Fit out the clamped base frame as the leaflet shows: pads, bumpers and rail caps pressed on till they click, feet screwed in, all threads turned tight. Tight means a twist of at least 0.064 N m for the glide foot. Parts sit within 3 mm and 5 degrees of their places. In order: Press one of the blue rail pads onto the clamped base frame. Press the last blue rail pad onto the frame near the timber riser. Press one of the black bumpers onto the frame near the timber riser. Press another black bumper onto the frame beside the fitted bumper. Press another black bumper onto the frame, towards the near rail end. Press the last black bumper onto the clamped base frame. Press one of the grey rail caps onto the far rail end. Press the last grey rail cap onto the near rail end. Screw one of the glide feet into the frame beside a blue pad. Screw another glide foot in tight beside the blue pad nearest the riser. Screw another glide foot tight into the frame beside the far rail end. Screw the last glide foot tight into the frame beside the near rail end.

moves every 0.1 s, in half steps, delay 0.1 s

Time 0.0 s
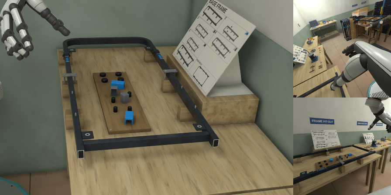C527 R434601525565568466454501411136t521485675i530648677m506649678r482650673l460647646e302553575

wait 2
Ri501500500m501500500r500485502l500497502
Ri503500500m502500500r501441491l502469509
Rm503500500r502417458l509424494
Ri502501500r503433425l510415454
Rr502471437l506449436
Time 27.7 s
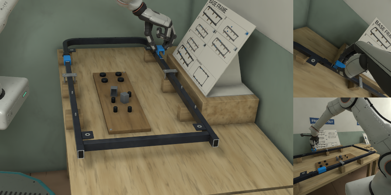C527 R524661685513599503597486522024t521545676i534590678m509590677r486560580l469559572e403565615

R498500498500500498500
R498498498
hold
hold
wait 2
R500504498498498502500
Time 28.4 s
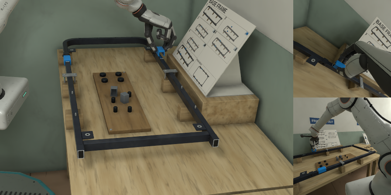C527 R524661685514599503596486522024t521545676i534590678m509590677r486560580l469559572e403566616

R500512498
R500514498500498502500
R498512498
R498512496t501518495i499490497r500501499
R496514498
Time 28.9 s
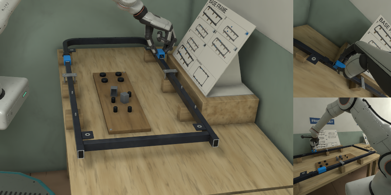C527 R524665684513599502596487524024t521545676i534590678m509590677r486560580l469559572e405567616

R498512498
R498510498
R498506498
hold
hold
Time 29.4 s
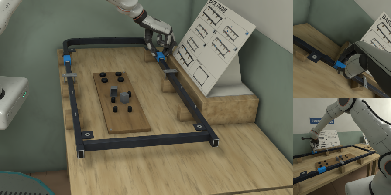C527 R524668684513599502596487524023t521545676i534590678m509590677r486561579l469559572e406568617

Rt501509498i499495499m500496499
Rt500499500i500499500m500499500
Ri500501500m500501500
Rt500499500i500502500m500502500
Rt500499500i500502500m500503500
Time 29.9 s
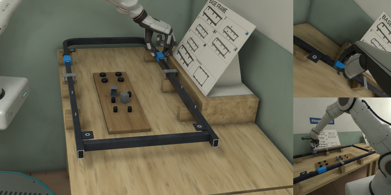C527 R524668684513599502596487524026t521542677i534590678m509590677r486561579l469559572e406568617

Ri500502500
R498498498m500503501
Rm500504501
R498492498
R496478496m500504501
R486472495
R473476492t500499500m500499500r501497504l500499502
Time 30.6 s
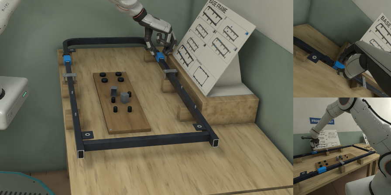C527 R524665684513599502596487524031t521542677i534593678m509595678r486561579l469559572e405567616

R469486490i500499500m500498500r501497509l500497508
R475494492498500498500t500499500r501497509l500498506
R484502493r499499504l502497505
Rr499500503l502498504
R496498496r499500503
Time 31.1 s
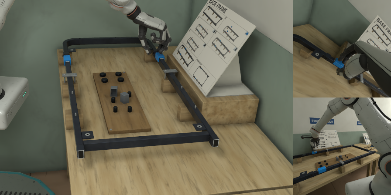C527 R518664682514599501596486524030t521541677i534592678m509593678r486557588l470555580e400563614

Rr500500503l500500503
Rr500500503
Rl500501502
Rr500500502
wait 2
R500508498
